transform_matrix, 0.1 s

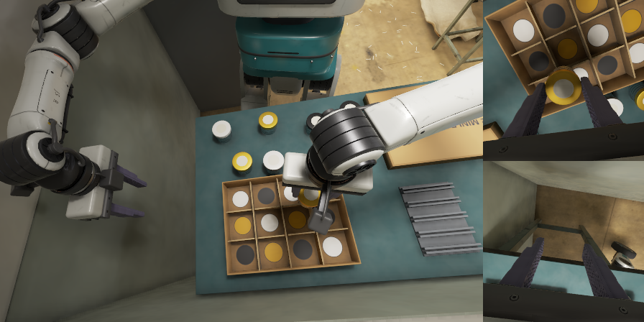R 578 -281 938, 0 0 -100, -95 -30 0, 63. L 489 116 930, -1 0 -100, 5 -100 0, 56. Base. Camera 619 59 1425, -33 -21 -92, -21 97 -14
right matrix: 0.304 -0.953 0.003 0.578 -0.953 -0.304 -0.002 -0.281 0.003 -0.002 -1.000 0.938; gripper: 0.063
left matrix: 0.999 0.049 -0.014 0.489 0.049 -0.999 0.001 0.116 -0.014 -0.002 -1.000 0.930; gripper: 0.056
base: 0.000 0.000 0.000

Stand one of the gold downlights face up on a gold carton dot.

right matrix: 0.304 -0.953 0.002 0.578 -0.953 -0.304 -0.001 -0.281 0.002 -0.002 -1.000 0.938
left matrix: 0.999 0.050 0.000 0.526 0.050 -0.999 0.000 0.105 0.000 0.000 -1.000 0.928; gripper: 0.047
